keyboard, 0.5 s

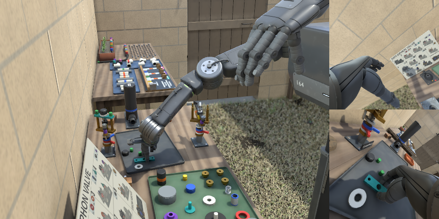R -89 655 1011, 0 100 0, -19 0 98, 18, tips 13 24 104, 20 54 106, 6 55 105, -8 34 54, -18 33 49. L 154 133 428, 0 100 0, 96 0 29, 81, tips 13 10 103, 18 -89 104, 3 -90 105, -11 -90 102, -24 -88 86. Base. Camera 1522, -1 40 91, 100 3 0

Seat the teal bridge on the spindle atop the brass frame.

R> a1 r38 w1 q10 x15 thumb 0 1 0 index 0 -1 -1 middle 0 -1 0 ring 0 0 -1 little 1 0 -1
